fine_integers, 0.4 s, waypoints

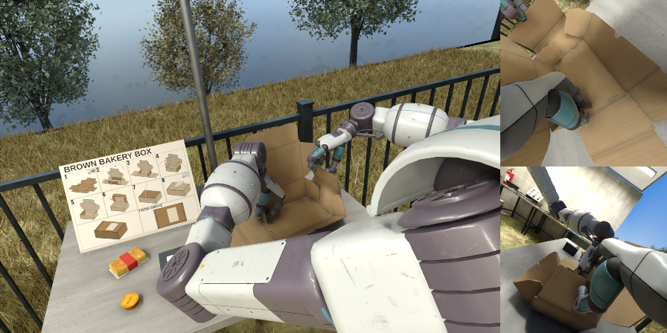R 732 -88 143, -3 47 -88, -6 88 47, 24, tips 24 27 134, 25 89 135, 9 54 93. L 755 128 29, 10 38 -92, -8 92 37, 10, tips 22 -49 153, 30 -68 148, 7 -92 152. Base. Camera -52 454 722, 82 -30 -49, -40 -91 -10
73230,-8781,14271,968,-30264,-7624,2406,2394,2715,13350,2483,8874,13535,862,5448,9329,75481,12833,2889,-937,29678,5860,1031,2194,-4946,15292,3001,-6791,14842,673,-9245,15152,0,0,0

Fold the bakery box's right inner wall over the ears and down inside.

73348,-12097,15476,849,-30284,-7624,2308,2455,2820,13349,2475,8882,13539,783,5446,9284,75515,13048,2361,-834,29608,6336,0,2483,-6758,14587,2936,-5228,14064,556,-10093,15031,11,-7,-5
